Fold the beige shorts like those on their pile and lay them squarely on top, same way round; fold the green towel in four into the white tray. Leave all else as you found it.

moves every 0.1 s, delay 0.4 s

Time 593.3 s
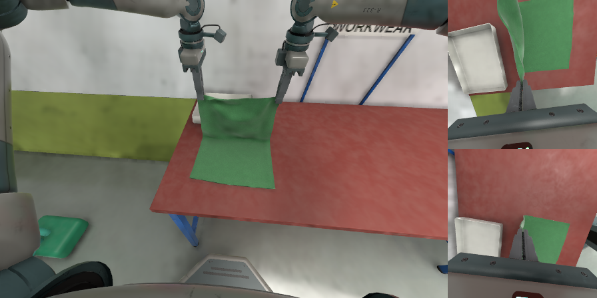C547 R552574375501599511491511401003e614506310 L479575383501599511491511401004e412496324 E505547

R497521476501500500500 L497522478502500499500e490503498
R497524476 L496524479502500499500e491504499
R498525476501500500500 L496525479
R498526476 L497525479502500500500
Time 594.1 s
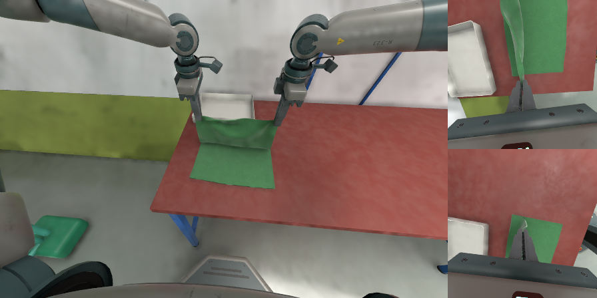C547 R551590359502599513491513401003e621508307 L477590369502599515491515402004e405496321 E505547

R497522474 L496523478503500499500e489516505
R497521474 L496522478
R497521474501500500500 L497521478502500500500
R498521474 L498521478502500500500
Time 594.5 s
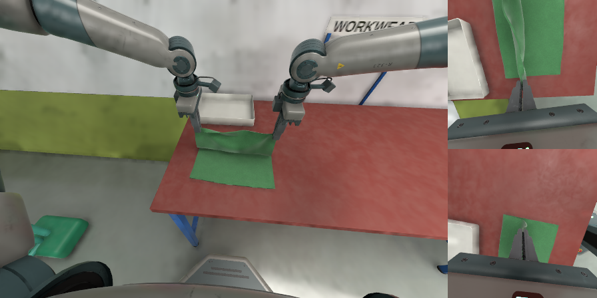C547 R550599351502599514491514401003e623511306 L476599362502599517491517402004e402499322 E505547

R498520475 L498520479503500500500e497515507
R498519476 L497520480e493521508
R497519477 L497520481502500500500e494521509
R498519478 L497519482502500500500
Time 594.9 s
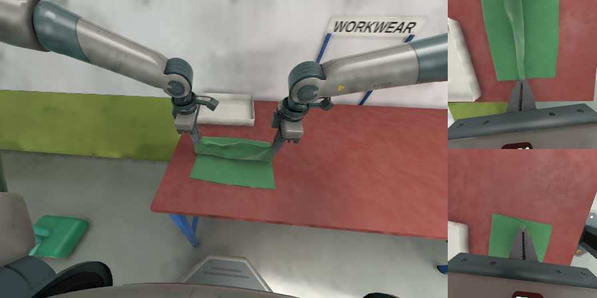C547 R549607342502599515491515402003e625514307 L475607354502598520491520402004e400503323 E505547

R498518479e498507505 L498518482502500500500
R498518480e497508506 L498518483502500500500
R498518482e498508506 L498517484502501499500
R498517483501500500500 L498516485502501499500
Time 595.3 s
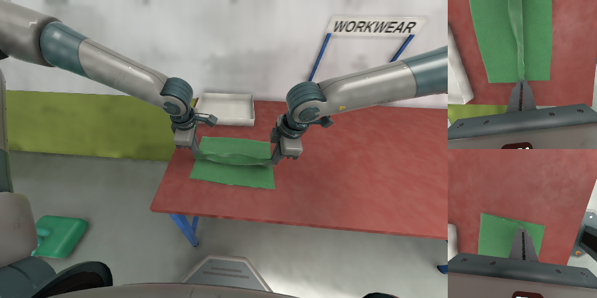C547 R548614334502599515491515402003e625517308 L474614348502597523491523403004e398509325 E505547

R499516484 L498516486502500500500
R498515485 L499515487502500500500
R499514487 L499513489
R499512489 L499512490501500500500
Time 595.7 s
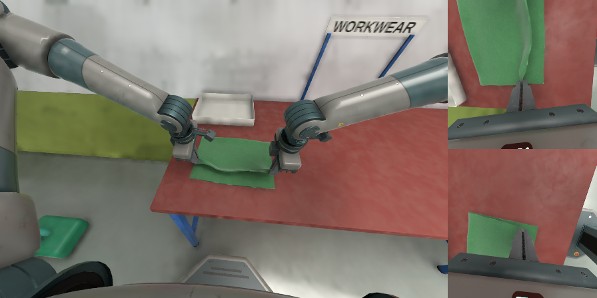C547 R548620328502599515491515402003e624520310 L474620342503597525491525404004e398513327 E505547

R499510490 L499510491
R499507492 L499506494501500500500
hold
hold
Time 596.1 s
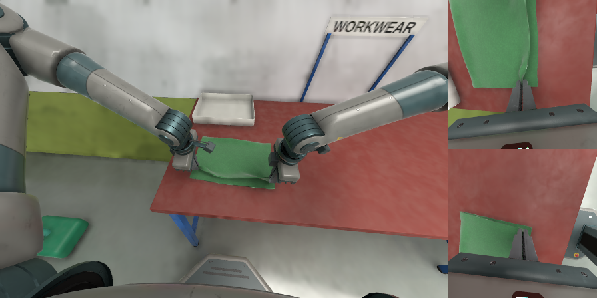C547 R547625324502599516491516402003e623523312 L473626339503596527491527404004e399517329 E505547

hold
R500499499500500500527 L500499499500500500526
hold
hold
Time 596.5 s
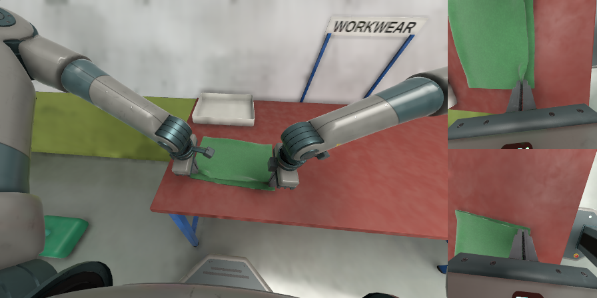C547 R547627322502599516491516402003e623525313 L473627337503596527491527404004e400518330 E505547

hold
hold
hold
hold
R500498496498500500500 L500497496499500500500
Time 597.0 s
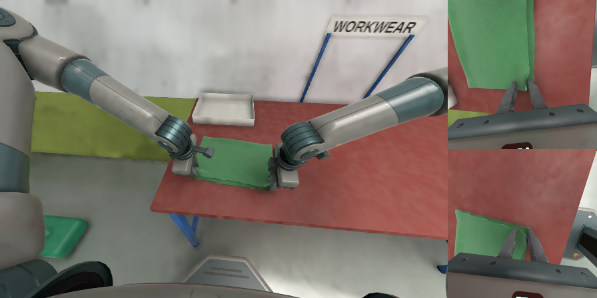C547 R547627322502599516491516402030e623525313 L473627337503596527491527404030e400518330 E505547

R499495493497500501500 L500495493497500500500
R499493492496500501500 L499493490495500500500
R499491491495500501500 L499492489494500500500
R499490493494500500500 L499491489494500501500
R499489494494500500500 L499489490493499501500
R500488496494498500500 L499488492493497501500e500488495
R501486499495496501500 L500486494493495500500e500488494
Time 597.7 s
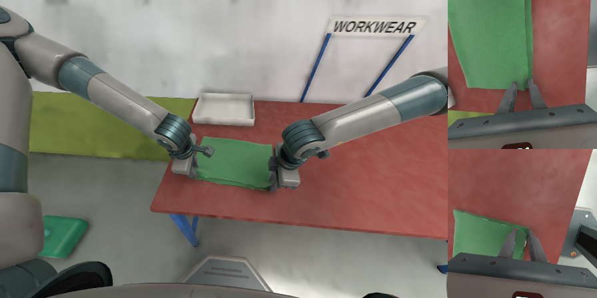C547 R547626320501599512491512401030e624524312 L473626335503597523491523403030e399516329 E505547

R502483505496493501500e505490492 L504484496495493500500
R503480511498490500516 L508482498495490499516
R505478518498488500500 L512481499496488499500
R506477524499487500500 L516480499496487499500
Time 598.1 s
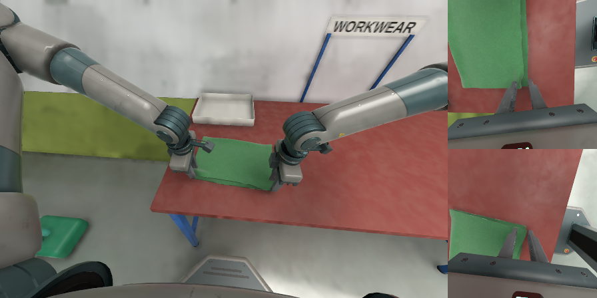C547 R547622318501600505492505400030e625521310 L473622332501599515493515401030e399512327 E505547

R507478529499487500500 L519481498495487500500
R507481531499486500500 L522482498495486500500
R506486532499485500500 L524485498496485500500
R505490533500483500500e498502503 L525488497497483500500
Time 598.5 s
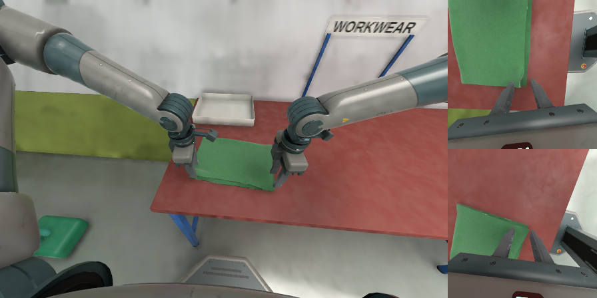C547 R548615323500600502504502400046e627518307 L476616332501600510505510401046e401508326 E505547

R504493535500481501500e496504505 L528491497499481500500
R504494537501479501500 L532492496499479500500
R504495539501478501500 L536493496500478501500e543489506
R504495539502478501500 L539494495499478501500e547489505
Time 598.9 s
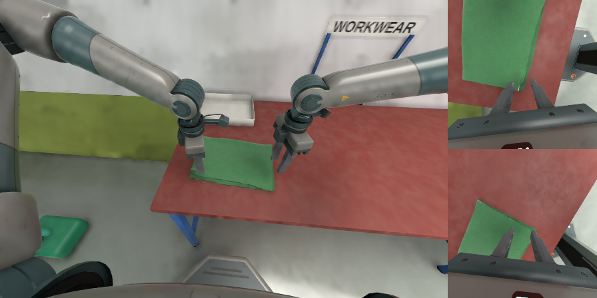C547 R550609334499600500522500402046e627518307 L483610331500600504522504403046e409504328 E505547

R504496539502478502500 L541495495500478501500
R503497537502478502500 L541496495500479501500
R503497533502478502500 L541496495500479501500
R502498528502479501500 L540497495500479501500
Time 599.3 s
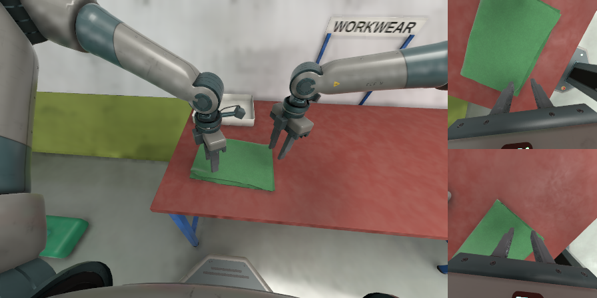C547 R552607348498600500546501411046e626520309 L495608330498600503546504412046e424500330 E505547

R501499523502480501500 L538499495500479501500e544497498
R500500518502480502500 L536500495501480501500
R499502515502481502500 L534502495502481501500
R499505513503481502500 L532505495502481501500
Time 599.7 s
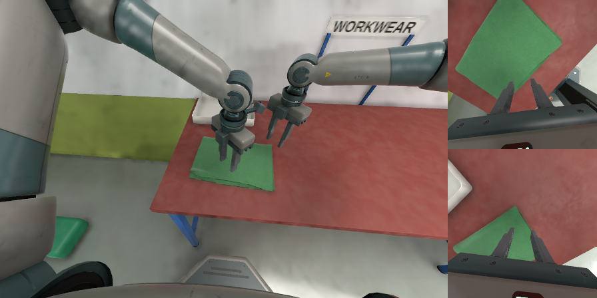C547 R553607360495600500568503427046e624524312 L509607329495600502568505427046e440498330 E505547

R498508511503482502500e498511505 L530508496502482501500
R498510510503483502500e497509505 L529510496502483502500
R497510509502484502500e497510505 L528511496502484502500
R497512508502484502500 L527512495502484502500
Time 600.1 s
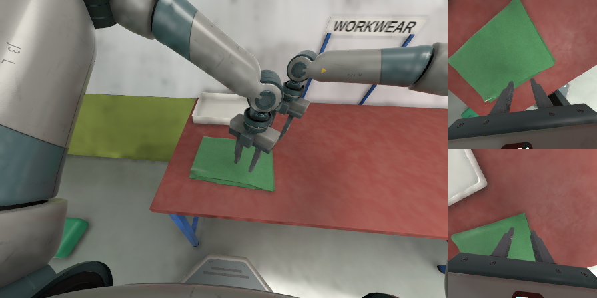C547 R553607367493600500583506445046e623528314 L522607328493600501584507446046e456496328 E505547

R497512506502485502500 L525512495502485501500
R497512505502486502500 L523512496502486501500
R496512503502487502500 L520512496502488501500
R497512502502488501500 L518512496502489501500e523515500
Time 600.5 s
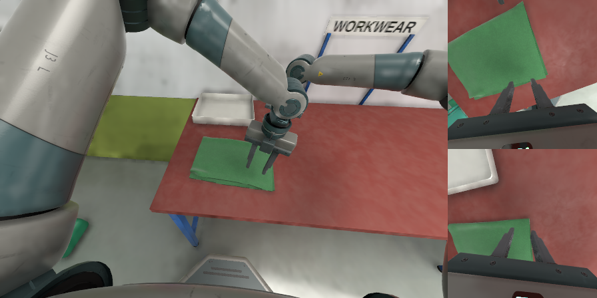C547 R553611371490599501593510464046e622531315 L533611326489599501593510465046e469498327 E505547

R497510501502490501500 L517511496501490501500e517521505
R497509500501491501500 L515509497501491500500e511524508
R498505500 L509506498501494500500e506519507
R498502500
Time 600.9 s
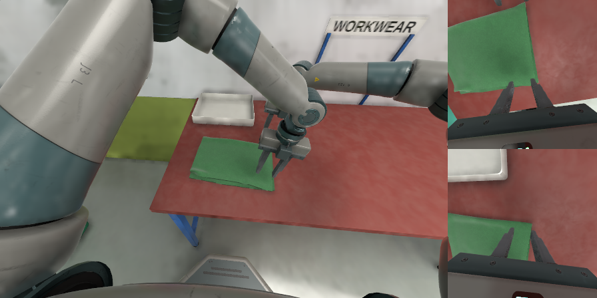C547 R552616373487599501597513481046e622535316 L541615325487599502597513481046e479502325 E505547

hold
hold
hold
hold
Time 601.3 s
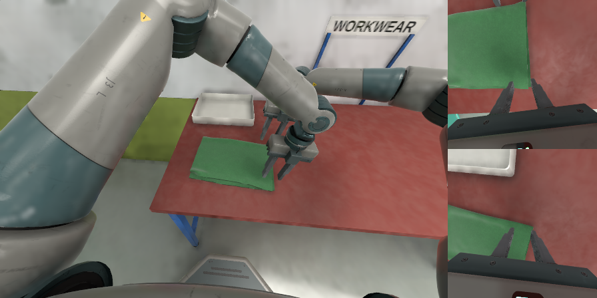C547 R551619373486599501599514490046e622537316 L546618324486599501599514491046e482507327 E505547

hold
hold
L498499499
hold
R498499499
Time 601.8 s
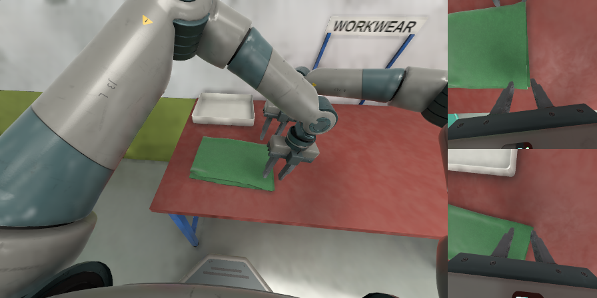C547 R551619373486599501599514490046e622538316 L546619325486599502599514491046e482508327 E505547

hold
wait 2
R501503498 L498503498
R502507497501501499500 L499508497500501500500
R503512497501502499500 L499513496500503499500
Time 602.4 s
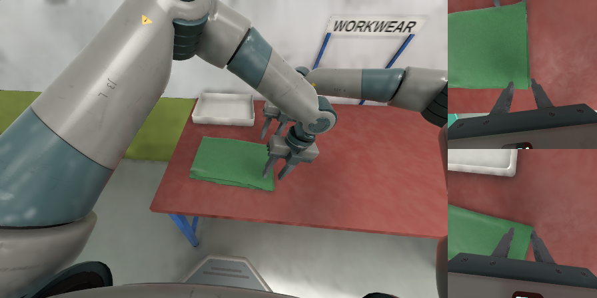C547 R551619373486599501599514490046e622538316 L546619325486599502599514491046e482507327 E505547

R504515496500503499500 L499516496500504499500e500518509
R505517496500503499500 L499517496500504499500e497523512
R504516496500503499500 L499517495499503499500e499523511
R503514496500503499500 L500515496500503499500e500518508
R503511497500503499500 L499512496500502499500e501512505
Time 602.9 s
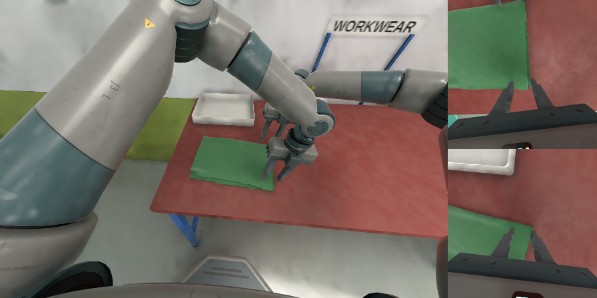C547 R552622373487599502598514489046e623539316 L545622324487599502598514489046e483510328 E505547

R502507497 L499507497
L499503498
hold
hold
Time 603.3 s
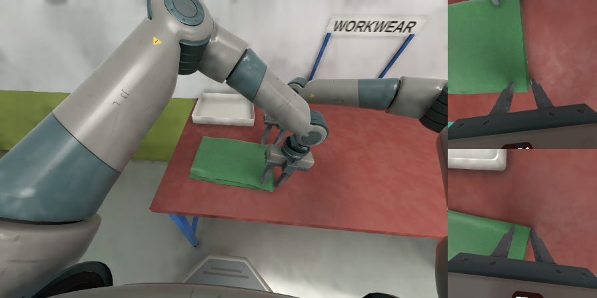C547 R553628372488599502598512485046e624542316 L546628323488599502598513485046e482516331 E505547

hold
R499500499 L499500499
R499501500 L499501499
R499503500 L499502499
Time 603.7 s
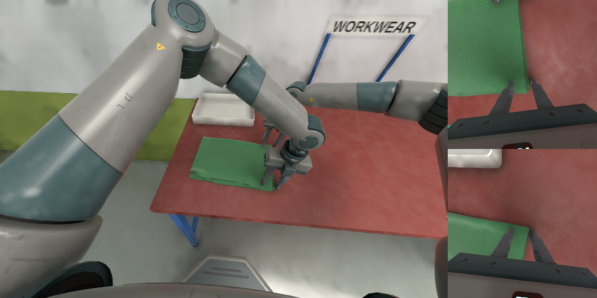C547 R554630371488599502598512484046e624542316 L546630322488599502598512484046e482517331 E505547

R499503499 L499503499
R499503499 L499503500
R499504499
hold
R499503499
hold
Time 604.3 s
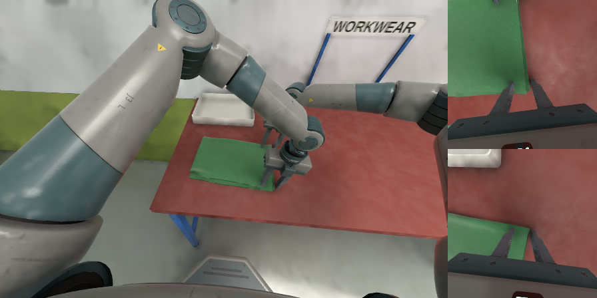C547 R554631372488599502598512484046e624543316 L546630322488599502598512484046e483518331 E505547

hold
R498502499500500501495 L498502500500500500495
L497502500
R496502500501500500495 L496502500500500500490
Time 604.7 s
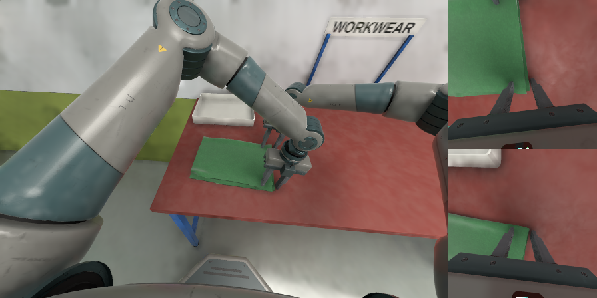C547 R554631372489599502598512484046e624543316 L546631323488599502598512484046e483518332 E505547

L496502500
R495502500500500500494 L496502500500500500494
L495502500
R496502499500500500496 L496502500500500499495
R496502499 L496502500
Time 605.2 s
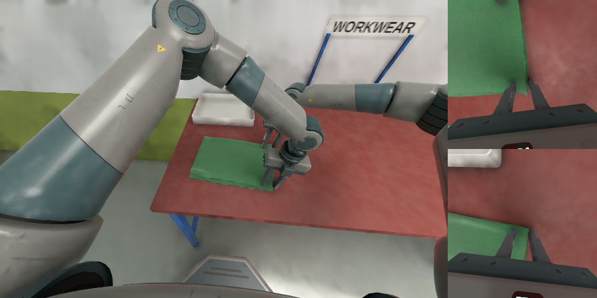C547 R553631372488599502598512484036e624543317 L545631323488599502598512484036e482518332 E505547

R496502499500500500494 L496502500500500499495
R496503499
R496503500500500500495 L496502500500500500494
R495502500 L495502500
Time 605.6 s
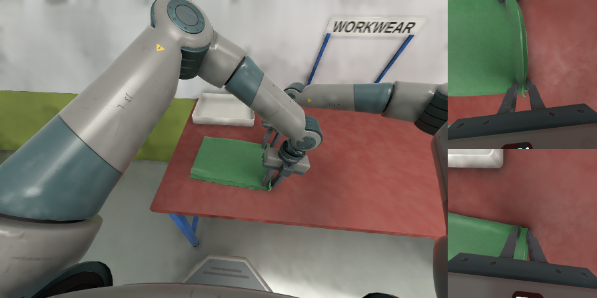C547 R553631372488599502598512484026e623543317 L544630323488599502598512485026e481518332 E505547

R496503500500500499494 L496503500500501500494
R496503499 L496502500
R496502499500500499493 L496502500500500499495
R496502499 L496502500
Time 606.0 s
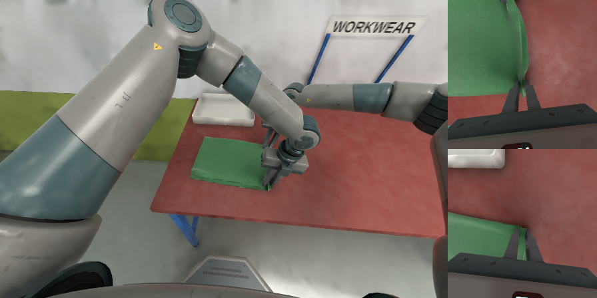C547 R552631372487599502598513484016e623543317 L543630323488599502598512485016e481517333 E505547

R495503499500500500493 L496502500500500500495
R495502500500500500493 L495502500500500500495
R496502499500500500493
hold
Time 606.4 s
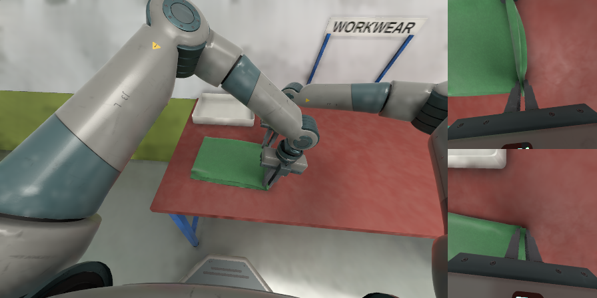C547 R551631373488599503598512484014e622543318 L542630323488599502598512484010e480517333 E505547

R498503499
hold
hold
R498502499
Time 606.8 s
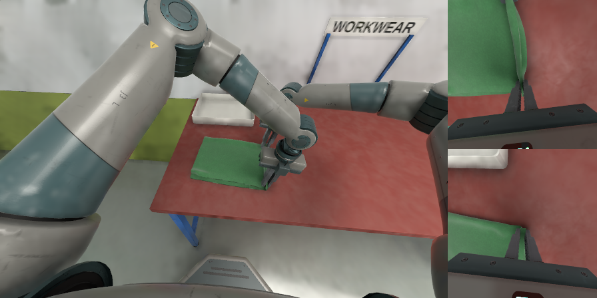C547 R550631373488599502598513484013e621543318 L542630323488599502598512484008e479517333 E505547

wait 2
R496497499500499499500 L494497500
R493491500499499498500 L491492500
R490486500 L489487500
R488482500 L489484500500500499500
R488480500500501499500 L489482500500501499500
R488479500500501499500 L488480500500501499500
R488479500500501498500 L487478501500501499500
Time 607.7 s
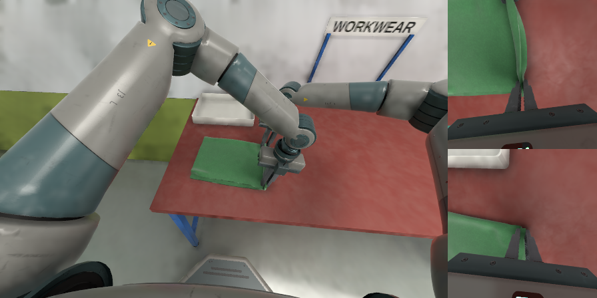C547 R548629372489599502598512484013e619542319 L540629323488599502598512484007e476515333 E505547

R487478501 L486478501
R487476501500501498500 L485477501500501499500
R487475501 L485476501500501499500
R486474501500501499500 L484475501500501499500e475485498
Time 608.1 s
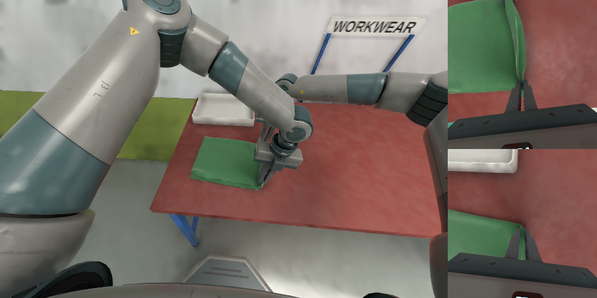C547 R545623373490599502598510484013e617538320 L536622324489599502598511483007e471510333 E505547

R486474501500501499500 L484474502499501499500e476485497
R485474501499501499500 L483474502499501499500
R485473502499502499500 L483473502499502499500
R485473502500502499500e483484504 L482473503500502499500
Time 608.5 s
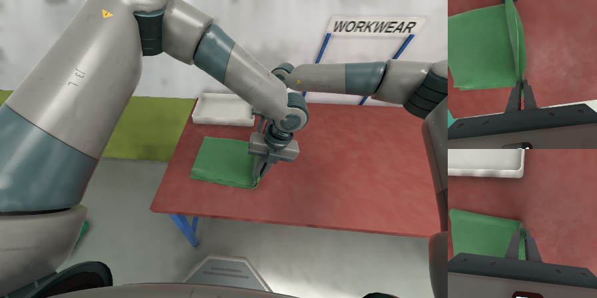C547 R541614373492600502598508483013e613533321 L532614324491600502598509482007e463505332 E505547

R485472502500502499500 L482472503500502500500
R485471502500502499500 L481472503500502500500
R485471502500503500500 L481471503500503500500
R485471503500503500500 L480471503500504500500
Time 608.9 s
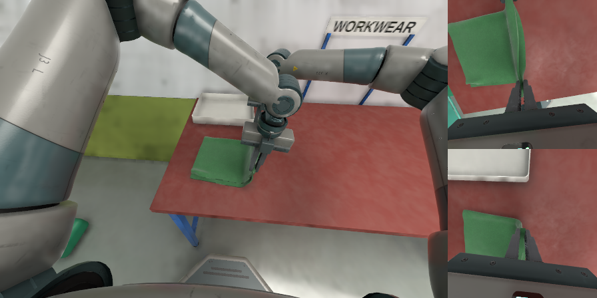C547 R536605374493600501598507481013e608528323 L526605325493600501598508481007e454499331 E505547

R486471503500504500500 L479470504500504500500
R486470503500505500500 L478470506500505500500e472490493
R486469504500506500500 L477470507500506500500e472490492
R487469504500507500500 L476469507500507501500
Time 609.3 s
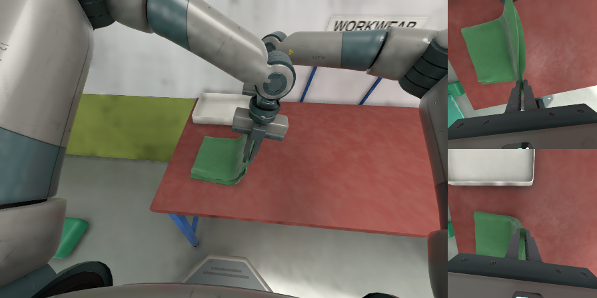C547 R531595375493600501597507478013e603522323 L520595327493600502597507478007e445495328 E505547

R488469504501507499500 L475470508500508501500
R489470505501508499500 L475469509500508500500
R489470505500509500500 L475470510500509500500
R490470505500509500500e482485499 L476471511500509500500
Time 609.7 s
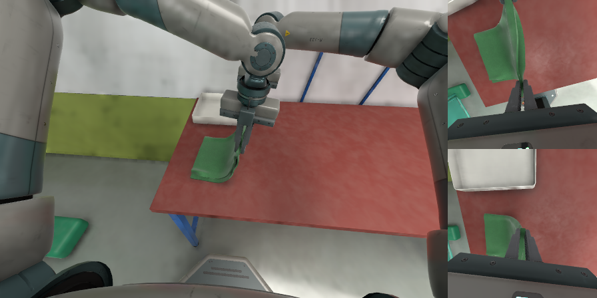C547 R526585377493600501596507472013e597517324 L512585329494600502596507472007e435491325 E505547

R492471505500510500500e482485499 L477471512500510501500
R493472505501510500500e483485498 L478472513500510501500
R494473505501511500500 L478473513500511501500
R495475504500511500500 L479475514500511500500
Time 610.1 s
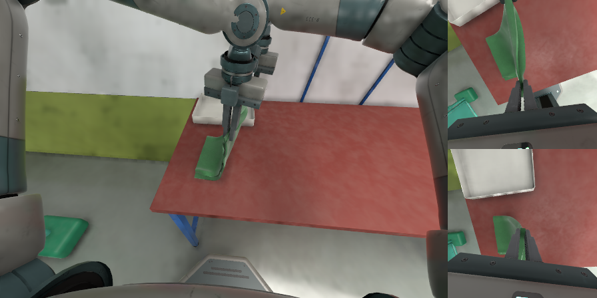C547 R522574379494600502592506462013e592511323 L504574333494600503592507462007e424490322 E505547

R497476505500511500500 L480476515500511500500
R498477505500511500500 L481477517500512501500
R500477506501512500500 L482477519500513501500e488502498
R501477506501514500500 L483477521501514501500
